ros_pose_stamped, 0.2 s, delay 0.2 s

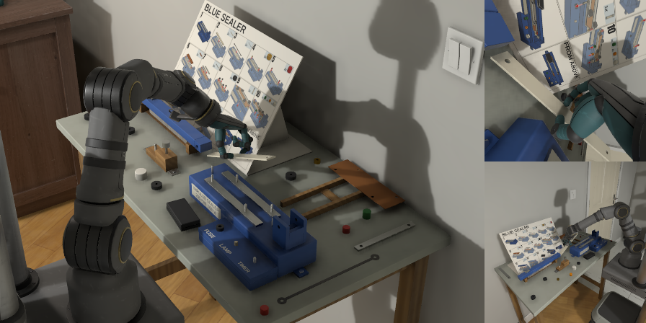R 483 196 66, 0 -44 -90, 100 -1 1, 11, tips 15 23 91, 16 54 92, 5 37 54. Base. Camera -328 -1074 1018, 46 71 -54, 84 -54 0
pose: {position: {x: 0.4827, y: 0.1957, z: 0.0665}, orientation: {x: 0.693, y: 0.686, z: -0.155, w: 0.160}}
gripper: {position: 0.0107}
thumb: {thumb_x: 0.0146, thumb_y: 0.0225, thumb_z: 0.0911}
index: {index_x: 0.0159, index_y: 0.0542, index_z: 0.0919}
middle: {middle_x: 0.0052, middle_y: 0.0375, middle_z: 0.0538}
base: {forward: 0.0000, left: 0.0000, turn_left: 0.000}

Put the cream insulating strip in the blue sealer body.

pose: {position: {x: 0.4834, y: 0.1951, z: 0.0722}, orientation: {x: 0.693, y: 0.686, z: -0.155, w: 0.160}}
gripper: {position: 0.0000}
thumb: {thumb_x: 0.0155, thumb_y: 0.0341, thumb_z: 0.0862}
index: {index_x: 0.0168, index_y: 0.0431, index_z: 0.0863}
middle: {middle_x: 0.0052, middle_y: 0.0375, middle_z: 0.0537}
base: {forward: -0.0001, left: 0.0000, turn_left: 0.000}
